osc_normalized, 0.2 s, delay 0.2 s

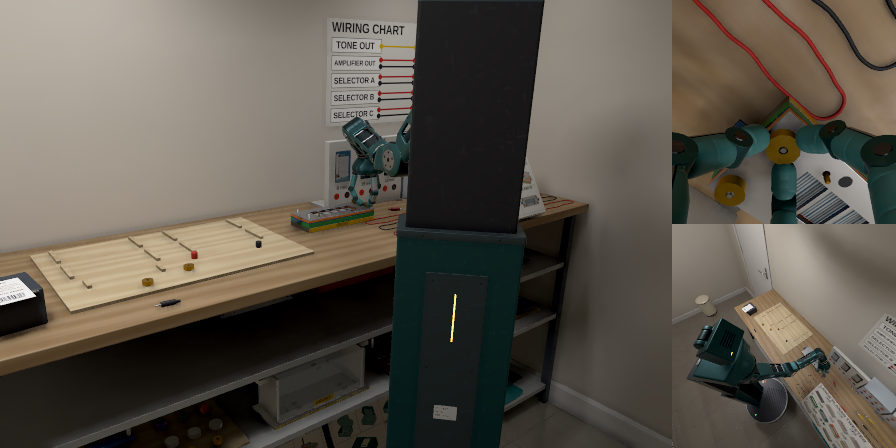R 531 237 58, -1 -1 -100, -87 49 0, 22, tips 0 -20 150, 16 9 150, -16 9 151. Base. Camera -1162 88 503, 95 14 -29, 15 -99 2

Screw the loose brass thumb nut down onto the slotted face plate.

[0.001, 0.002, 0.003, 0.003, -0.004, 0.395, 0.64, 0.000, 0.013, 0.000, 0.000, 0.000, 0.000, -0.006, 0.005, 0.002, 0.000, 0.000, 0.000]
